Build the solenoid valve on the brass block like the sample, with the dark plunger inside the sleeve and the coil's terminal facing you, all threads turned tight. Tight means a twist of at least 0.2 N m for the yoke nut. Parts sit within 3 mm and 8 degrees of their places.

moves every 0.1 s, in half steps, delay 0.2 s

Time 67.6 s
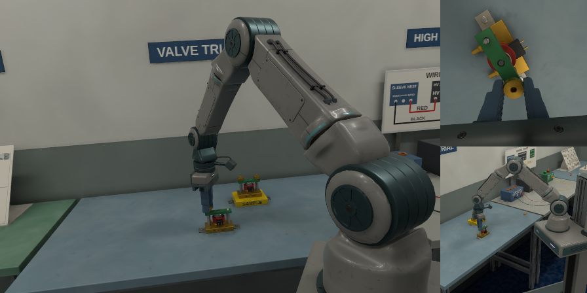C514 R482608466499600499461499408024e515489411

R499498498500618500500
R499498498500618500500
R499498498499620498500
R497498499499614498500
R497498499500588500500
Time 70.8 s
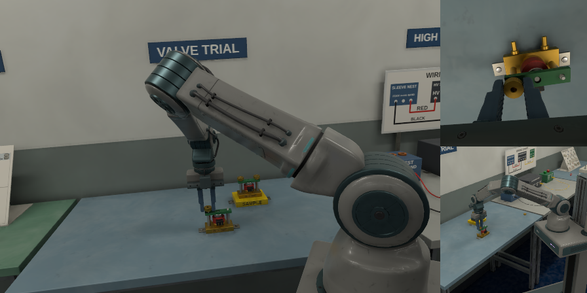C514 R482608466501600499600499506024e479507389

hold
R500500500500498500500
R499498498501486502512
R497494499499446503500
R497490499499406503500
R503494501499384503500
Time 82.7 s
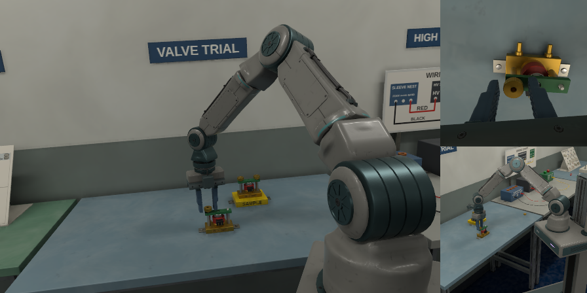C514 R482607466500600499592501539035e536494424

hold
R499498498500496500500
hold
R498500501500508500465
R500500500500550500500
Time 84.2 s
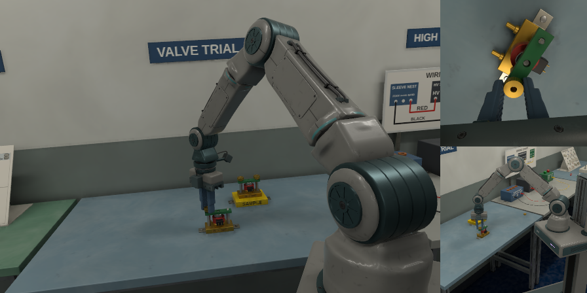C514 R481608465498600499559500419024e527490418

R500498500499622498500
R500498500499622498500
R500498500499620498500
R500498500499620498500
R500498500499620498500
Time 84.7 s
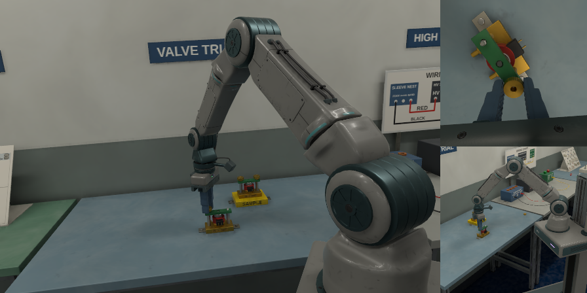C514 R481608466499600500465500406024e516489412

R500498500500620500500
R500498500500620500500
R500498500500620500500
R500498500499620498500
R500498500499620498500
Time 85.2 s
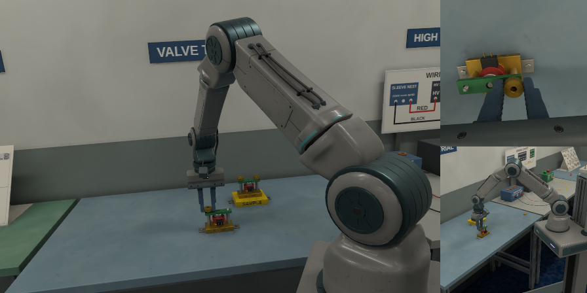C514 R482608466500600499400500499024e506490406

R500496500499620498500
R500496500501622497500
R498496501501622497500
R498496501499620498500
R497496499500620500500
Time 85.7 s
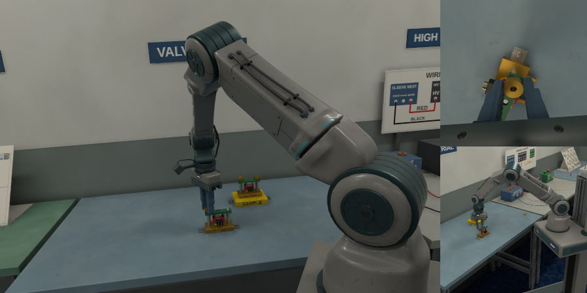C514 R482608466500600499454501589024e497493400

R498496501500620500500
R498496501500620500500
R498496501500620500500
R498496501499620498500
R498496501499620498500
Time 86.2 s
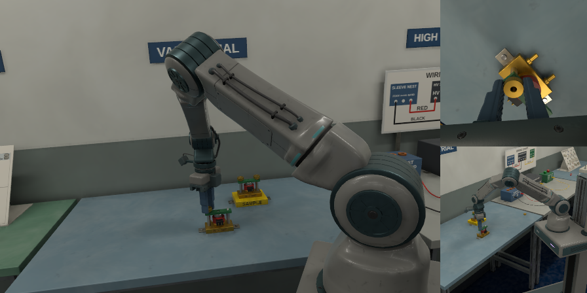C514 R482608466499600498558502582024e488499395

R496496501502614499500
R496496501502572499500
R498496501500528500500
R498496501500504500500
hold
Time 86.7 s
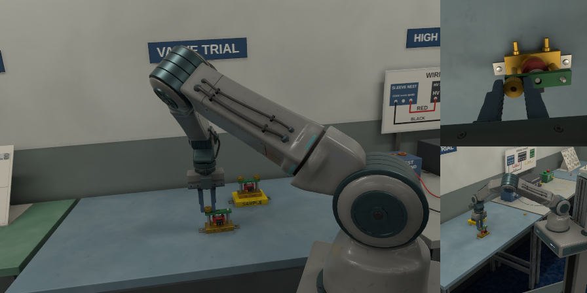C514 R482608466499600499600501509024e481505391

R500500500500500500500
hold
hold
hold
R500500500500500500500
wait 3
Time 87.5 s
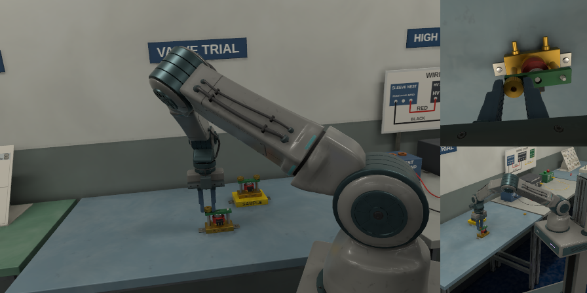C514 R482608466499600499600501506024e481505391

R500500500500488500512
R498498501500446500500
R498498501501402502500
R500498500501380502500
R502500499501376502500
R499500498501378502500
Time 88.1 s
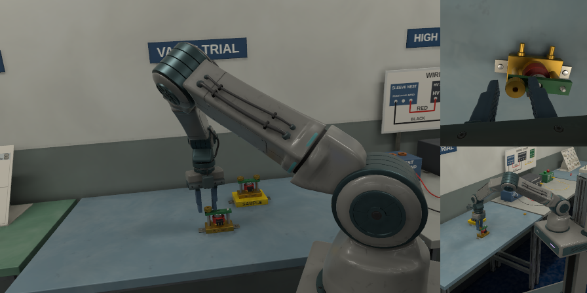C514 R481608466499600499591501541036e483502392

R502500499501378502500
R502500499500376500500
R500500500500376500500
R500500500501378502500
R500500500501378502500
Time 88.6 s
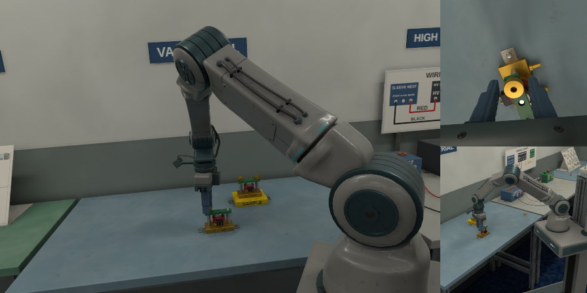C514 R482608466499600499514502599036e492495398

R502500499501378502500
R500500500501378502500
R500500500501378502500
R500498500500376500500
R500500500500376500500
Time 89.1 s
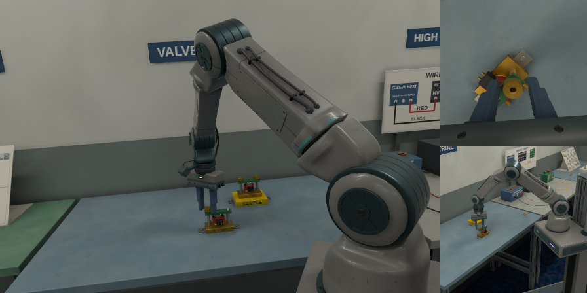C514 R481608465499600498411500546036e502491403

R500500500501378502500
R502500499499378503500
R502500499500378500500
R500500500500378500500
R498500501501378502500
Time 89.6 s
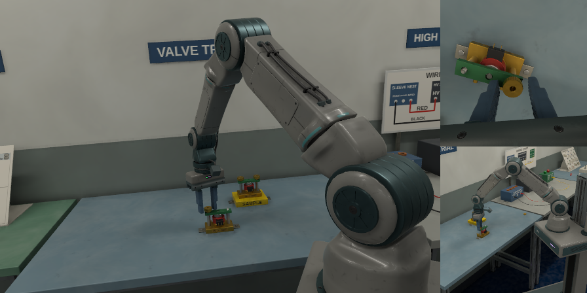C514 R481608465499600498420498440036e512489409

R500500500501378502500
R500502500501378502500
R500500500501378502500
R500500500501378502500
R502500499500376500500
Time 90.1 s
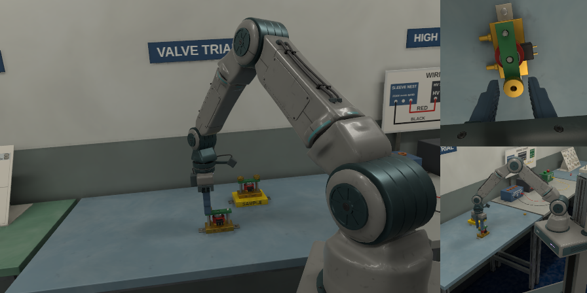C514 R481608466500600499507499400036e522490415

R499502498500376500500
R500502500501378502500
R500500500499378503500
R500500500499378503500
R500500500501386502500
